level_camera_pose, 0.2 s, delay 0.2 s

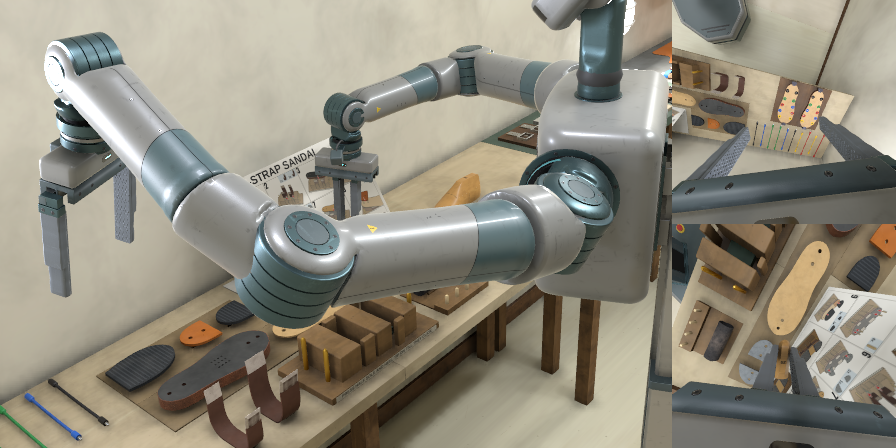R -41 853 1660, -5 100 2, -93 -5 37, 21. L -351 511 948, -19 98 7, -36 0 -93, 128. Base. Camera 1001, -4 46 89, 100 8 0
R490713665495600502407495537021 L412628487481598507464500407128 B500500500

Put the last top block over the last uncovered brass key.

R496713667495600501406495533018
